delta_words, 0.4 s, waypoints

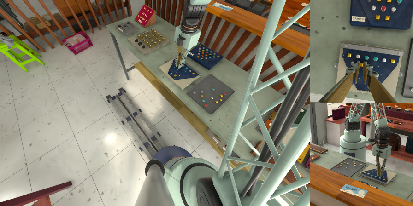R 182 555 605, 0 100 0, 62 0 -78, 13. Camera 1457, 0 89 45, 100 0 0

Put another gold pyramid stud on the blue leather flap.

R down 3 tipaway 0 open 10
